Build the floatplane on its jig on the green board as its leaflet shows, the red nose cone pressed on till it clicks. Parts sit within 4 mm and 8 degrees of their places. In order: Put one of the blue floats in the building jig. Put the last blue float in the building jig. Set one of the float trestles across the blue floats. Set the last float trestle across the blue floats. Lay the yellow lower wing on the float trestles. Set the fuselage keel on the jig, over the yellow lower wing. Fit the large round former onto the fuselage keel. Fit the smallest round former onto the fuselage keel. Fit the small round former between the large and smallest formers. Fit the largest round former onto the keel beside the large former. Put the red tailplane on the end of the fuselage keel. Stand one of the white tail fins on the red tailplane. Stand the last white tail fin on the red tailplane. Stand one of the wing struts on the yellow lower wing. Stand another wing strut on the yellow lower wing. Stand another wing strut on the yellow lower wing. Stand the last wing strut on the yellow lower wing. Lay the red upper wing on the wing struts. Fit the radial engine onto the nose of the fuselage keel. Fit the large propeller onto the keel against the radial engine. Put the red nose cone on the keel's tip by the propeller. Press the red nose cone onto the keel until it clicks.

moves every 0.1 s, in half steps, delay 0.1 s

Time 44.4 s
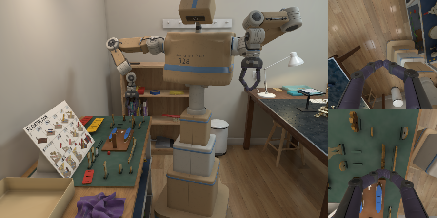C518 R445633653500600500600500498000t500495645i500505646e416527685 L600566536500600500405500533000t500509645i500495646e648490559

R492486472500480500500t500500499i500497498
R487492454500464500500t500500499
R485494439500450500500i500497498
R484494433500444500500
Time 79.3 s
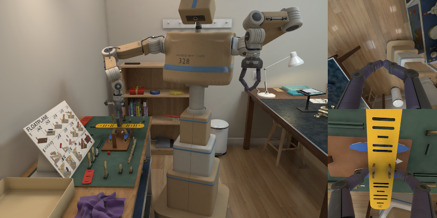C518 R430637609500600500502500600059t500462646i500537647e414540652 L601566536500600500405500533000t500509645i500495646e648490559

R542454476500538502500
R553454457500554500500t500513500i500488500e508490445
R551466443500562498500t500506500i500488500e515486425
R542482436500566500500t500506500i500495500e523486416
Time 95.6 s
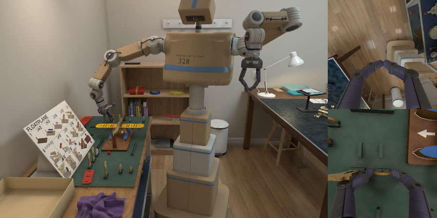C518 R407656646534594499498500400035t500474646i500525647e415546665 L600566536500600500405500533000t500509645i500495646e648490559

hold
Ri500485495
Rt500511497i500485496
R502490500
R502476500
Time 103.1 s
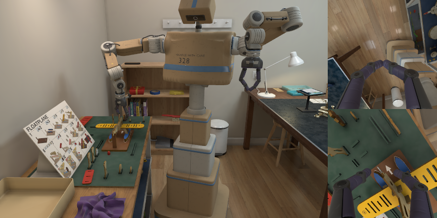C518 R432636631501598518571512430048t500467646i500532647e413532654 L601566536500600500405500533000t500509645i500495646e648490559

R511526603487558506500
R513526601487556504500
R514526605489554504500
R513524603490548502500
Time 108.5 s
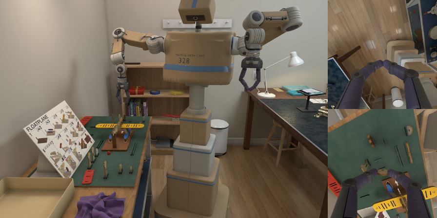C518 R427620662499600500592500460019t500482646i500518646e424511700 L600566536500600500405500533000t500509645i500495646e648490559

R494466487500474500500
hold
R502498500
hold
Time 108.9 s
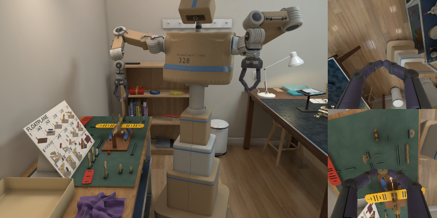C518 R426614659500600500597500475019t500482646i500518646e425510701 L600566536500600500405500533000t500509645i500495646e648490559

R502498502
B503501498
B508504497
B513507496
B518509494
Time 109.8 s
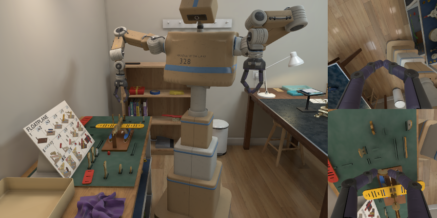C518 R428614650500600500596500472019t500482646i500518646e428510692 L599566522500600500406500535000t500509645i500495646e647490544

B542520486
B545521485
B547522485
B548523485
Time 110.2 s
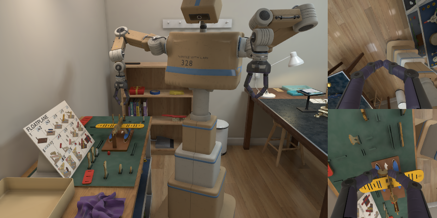C518 R430614635500600500595500468019t500482646i500518646e432510677 L596566501500600500408500539000t500509645i500495646e645490521

B550524485
B551524484
B551524484
B550524484
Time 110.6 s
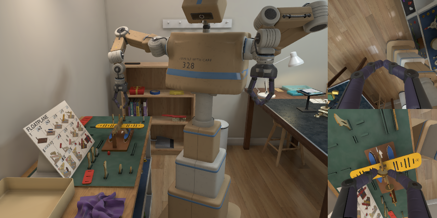C518 R432614618500600500593500464019t500482646i500518646e436510659 L592566476500600500410500543000t500509645i500495646e641490493

B548523485
B546522485
B544521486
B541520487
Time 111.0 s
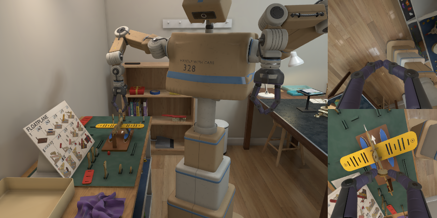C518 R434614600500600500591500459019t500482646i500518646e439509642 L586566451500600500412500547000t500509645i500495646e637490466

B536518488
B532515490
B528513491
B523511493
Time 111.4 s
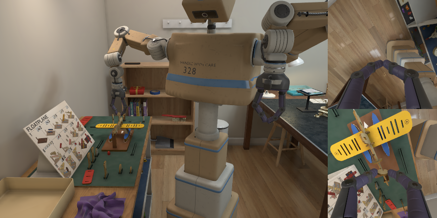C518 R434614586499600500590500456019t500482646i500518646e441509628 L581566431500600500414500550000t500509645i500495646e632490445

B518509495
B513506496
B506503498
hold
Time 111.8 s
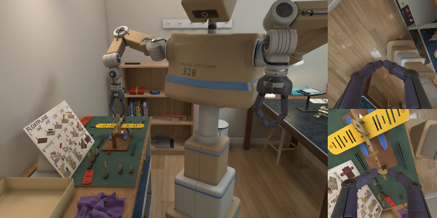C518 R434614579499600500589500455019t500482646i500518646e442509621 L579566422500600500415500552000t500509645i500495646e630490435

hold
hold
hold
hold
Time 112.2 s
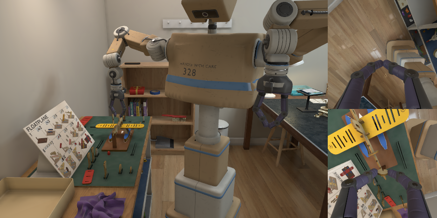C518 R434614580499600500589500455019t500482646i500518646e442509620 L579566422500600500415500552000t500509645i500495646e630490434

hold
hold
hold
R497514495500486500500
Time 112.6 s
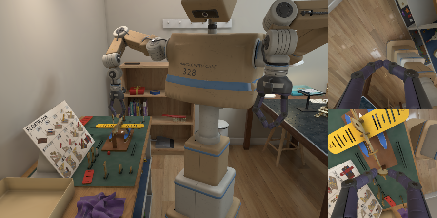C518 R434614579500600500589500455019t500482646i500518646e442510620 L578566422500600500415500552000t500509645i500495646e629490434

R490530488500470500500
R486540486500456500500
R486544486500450500500
R486540486500456502500
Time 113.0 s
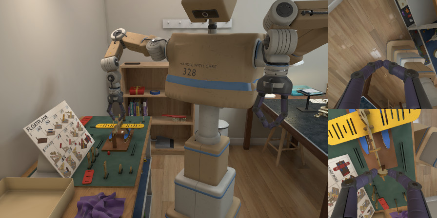C518 R432620577500600500596500473019t500482646i500518646e438513617 L578566422500600500415500552000t500509645i500495646e629490434

R492530489500468502500
R497516493500482502500
hold
hold
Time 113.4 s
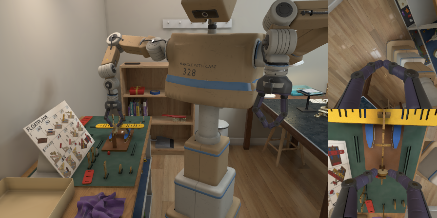C518 R429627575500600500600500498019t500482646i500518646e434518613 L578566422500600500415500552000t500509645i500495646e630490434

hold
R502506500
R502516502
R502518502
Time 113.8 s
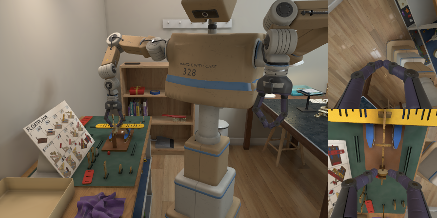C518 R430628574499600500600501498019t500482646i500518646e434518612 L578566422500600500415500552000t500509645i500495646e630490434

R502516500
R502510500
hold
hold
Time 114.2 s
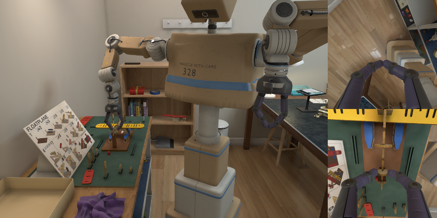C518 R429632575500600500600500498019t500482646i500518646e432520611 L578566422500600500415500552000t500509645i500495646e630490434

hold
hold
hold
R502496500
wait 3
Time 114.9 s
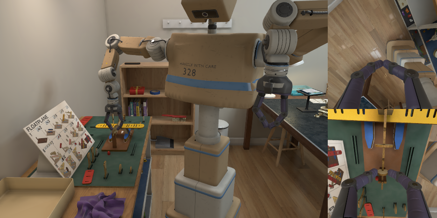C518 R429632575499600500600501498019t500482646i500518646e432520611 L578566422500600500415500552000t500509645i500495646e630490434

R502502500
R502508500
R504512501
R504512501
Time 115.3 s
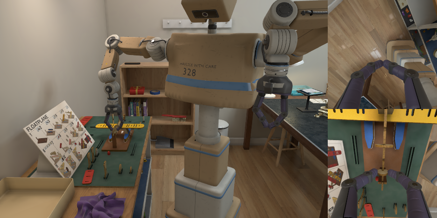C518 R429633574499600500600501498019t500482646i500518646e432521610 L578566422500600500415500552000t500509645i500495646e630490434

R502508502
hold
hold
R502498500t500507498i500490497
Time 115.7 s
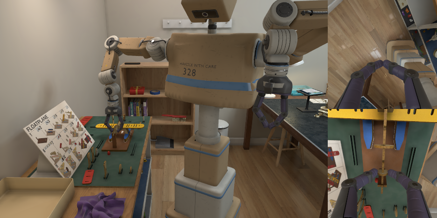C518 R429635575499600500600501498019t500482646i500518646e431522610 L578566422500600500415500552000t500509645i500495646e630490434

Rt500503499i500497499
Rt500499500i500501500
Rt500497500i500503500
Rt500495500i500504500
Rt500487500i500512500
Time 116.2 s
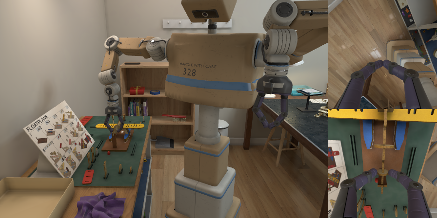C518 R429635575499600500600501498025t500480646i500521646e431522609 L578566422500600500415500552000t500509645i500495646e630490434

Rt500489500i500509500
Rt500493500
Rt500499500i500502500
hold
hold
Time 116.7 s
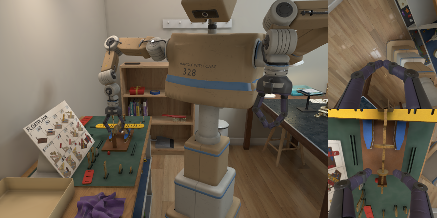C518 R429635575499600500600501498045t500469646i500530646e431522609 L578566422500600500415500552000t500509645i500495646e630490434

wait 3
R502494500
R502478500
R504462499500498500500
R508466485500490500500
R513480466500480500500
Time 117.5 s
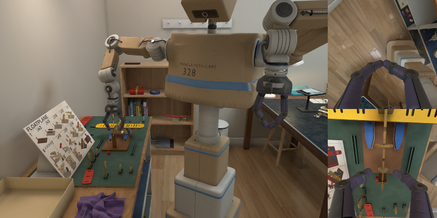C518 R429632574499600500600501498045t500469646i500530646e432520611 L578566422500600500415500552000t500509645i500495646e630490434

R522494437500466500500
R529500413500452500500
R536510408500444500500
R539520413500440500500
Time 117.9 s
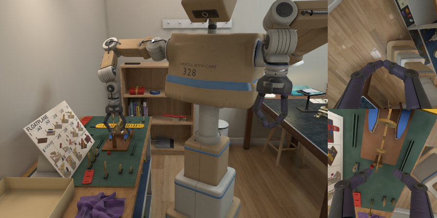C518 R434630562500600499597501523045t500469646i500530646e428526604 L578566422500600500415500552000t500509645i500495646e629490434

R543528416502436502500
R543532419502436502500e480560404
R542532421500436500500
R540528421500438500500
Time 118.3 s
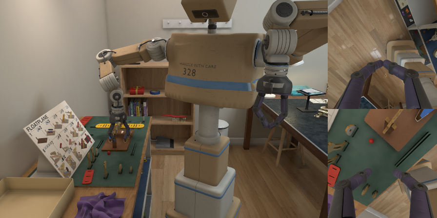C518 R442636543500600500577500564045t500469646i500530646e423540586 L578566422500600500415500552000t500509645i500495646e630489434

R541524419500438500500
R541520413500438500500
R544520410500440500500
R544522412500444502500
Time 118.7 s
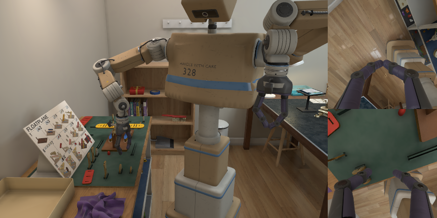C518 R451642525500600500538500592045t500469646i500530646e424550565 L578566422500600500415500552000t500509645i500495646e630489434

R537522427498456502500
R530520446498468500500
R518510472498482500500
hold
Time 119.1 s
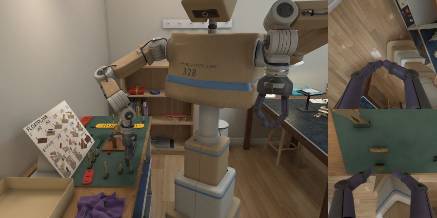C518 R459647508500600500505500600045t500469646i500530646e431556547 L579566421500600500415500552000t500509645i500495646e630489434

hold
hold
hold
hold
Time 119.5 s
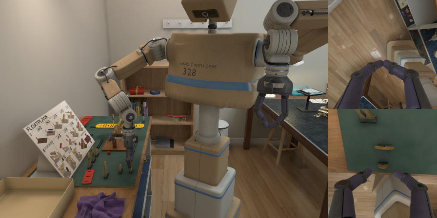C518 R460648507500600500502500600045t500469646i500530646e431556546 L579566422500600500415500552000t500509645i500495646e630489434

R500500502
R499500504
hold
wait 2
R502514502
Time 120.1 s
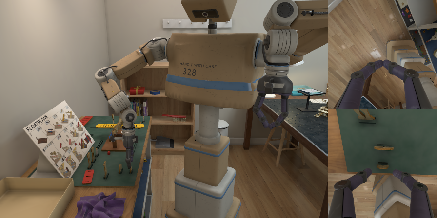C518 R460648508500600500502500600045t500469646i500530646e431556547 L579566422500600500415500552000t500509645i500495646e630489434

R502532502
R500538502
R499534504500500500500
R502518502
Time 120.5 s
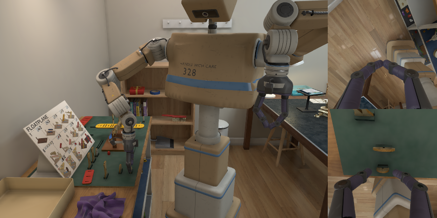C518 R460654508500600500502500600045t500469646i500530646e433559547 L579566422500600500415500552000t500509645i500495646e630489434

R502504502
hold
hold
hold
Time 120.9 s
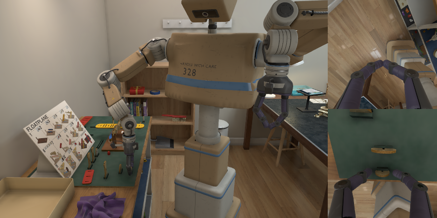C518 R460657508500600500502500600045t500469646i500530646e434560547 L579566422500600500415500552000t500509645i500495646e630489434

Rt500505500i500496500
hold
Rt500505500i500496500
Rt500505500i500496500
Rt500505500i500496500
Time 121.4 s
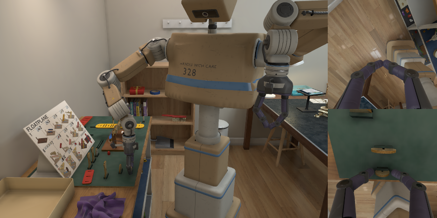C518 R460657508500600500502500600036t500474646i500527646e434560547 L579566422500600500415500552000t500509645i500495646e630489434

Rt500505500i500496500
Rt500505500i500496500
Rt500502499i500497499
Rt500505498i500492498
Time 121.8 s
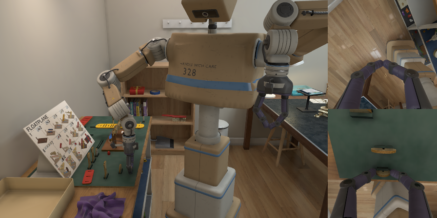C518 R460657508500600500502500600028t500479646i500524646e433560547 L579566422500600500415500552000t500509645i500495646e630489434

Rt500509496i500486495
Ri500486496
Rt500510497i500485496
R502488502
R502472502
R497464510500506500500
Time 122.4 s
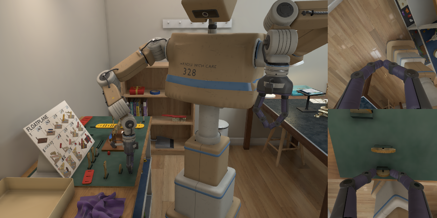C518 R460655508500600500502500600026t500480646i500523646e433560547 L579566422500600500415500552000t500509645i500495646e630489434

R488470526500514500500
R478470551500526500500
R469462574500540500500
R460458589500550500500
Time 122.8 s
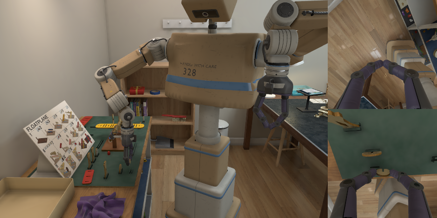C518 R456648515500600500517500599026t500480646i500523646e429556553 L579566422500600500415500552000t500509645i500495646e630489434

R459458595500556498500
R459458597502562498500
R459460595502564500500
R461462595502564500500
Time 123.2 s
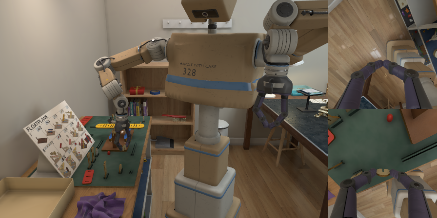C518 R447639535500600500557500582026t500480646i500523646e423547574 L579566422500600500415500552000t500509645i500495646e630489434

R463462596500566498500
R465460596500566498500
R467458596500564500500
R469460598500562500500
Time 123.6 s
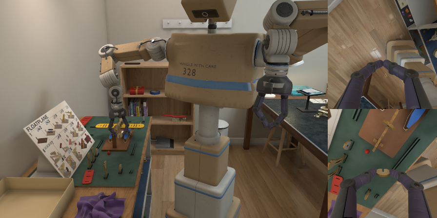C518 R438631556500600500589500545026t500480646i500523646e425533597 L578566422500600500415500552000t500509645i500495646e630489434

R468466602500560500500e547428580
R470480595500550500500
R474494581500540500500
R483502556500524500500
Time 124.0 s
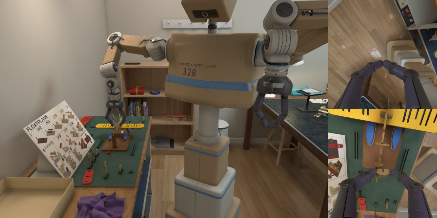C518 R431626577500600500600500506026t500480646i500523646e434518614 L579566422500600500415500552000t500509645i500495646e630490434

R492500525500510500500
hold
hold
hold
